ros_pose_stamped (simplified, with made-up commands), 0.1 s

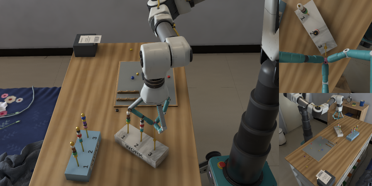R 464 154 959, 0 0 -100, -97 25 0, 8, tips 0 -10 167, 10 6 167, -9 4 167. Base. Camera 552 836 1729, -4 -75 -66, -100 9 -4
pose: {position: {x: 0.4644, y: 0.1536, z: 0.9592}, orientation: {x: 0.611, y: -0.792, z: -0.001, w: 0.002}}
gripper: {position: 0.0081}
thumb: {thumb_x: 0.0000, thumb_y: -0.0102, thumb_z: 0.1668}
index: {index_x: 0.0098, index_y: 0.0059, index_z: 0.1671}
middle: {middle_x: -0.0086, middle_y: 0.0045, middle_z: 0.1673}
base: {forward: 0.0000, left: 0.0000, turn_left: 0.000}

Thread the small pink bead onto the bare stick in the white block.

pose: {position: {x: 0.4653, y: 0.1506, z: 0.9524}, orientation: {x: 0.612, y: -0.791, z: -0.001, w: 0.001}}
gripper: {position: 0.0000}
thumb: {thumb_x: 0.0000, thumb_y: -0.0089, thumb_z: 0.1662}
index: {index_x: 0.0076, index_y: 0.0047, index_z: 0.1655}
middle: {middle_x: -0.0058, middle_y: 0.0034, middle_z: 0.1657}
